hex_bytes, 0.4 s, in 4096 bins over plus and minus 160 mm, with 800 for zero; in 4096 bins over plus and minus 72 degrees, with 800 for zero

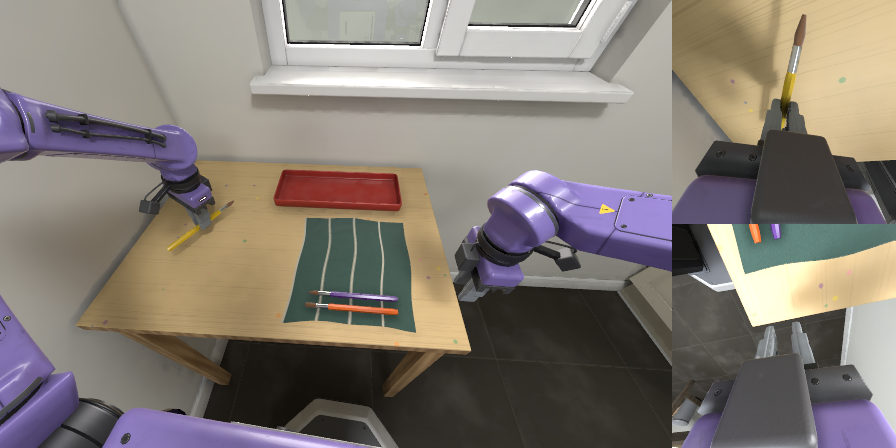R 244 430 221, 0 100 0, 9 0 100, 24. L -336 465 420, -11 99 3, 85 11 -52, 12. Base. Camera 535, 0 75 66, 100 0 0

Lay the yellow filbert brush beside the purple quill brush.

800800800800800800BF0A2BC3C7807E2822998FFF800800800
